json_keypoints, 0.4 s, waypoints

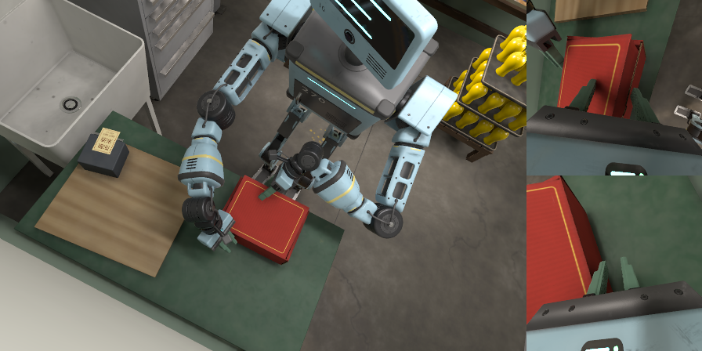R 651 6 90, 0 58 -82, 100 0 0, 24. L 443 -2 138, 50 -28 -82, -87 -14 -47, 62. Base. Camera 832 46 1137, -39 -8 -92, -55 82 17
{"right": {"points": [650.9, -63.4, 188.0, 628.9, 6.0, 90.1, 672.8, 5.8, 90.0]}, "left": {"points": [383.5, 31.1, 236.5, 407.3, -7.9, 118.2, 478.7, 3.9, 157.2]}, "base": [0.0, 0.0, 0.000]}

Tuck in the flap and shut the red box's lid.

{"right": {"points": [673.0, -79.3, 207.6, 651.0, -9.9, 109.7, 695.0, -10.1, 109.6]}, "left": {"points": [379.4, 30.3, 207.3, 402.5, -8.7, 88.9, 473.9, 3.2, 127.2]}, "base": [0.0, -0.1, 0.000]}
